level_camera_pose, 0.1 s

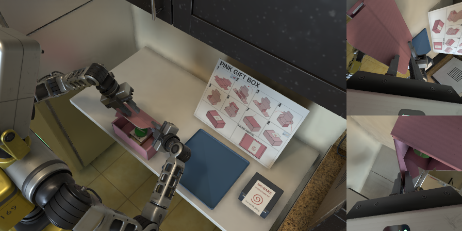R -85 963 665, -51 33 79, -49 64 -59, 7. L -158 864 662, 49 87 -8, 87 -50 1, 27. Base. Camera 1904, 0 80 60, 100 0 0
R479741416449533579451564441007 L461716416549587492587450501027 B500500500

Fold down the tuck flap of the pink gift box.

R479741417449533579450563441001 L457722411549587491587451502026
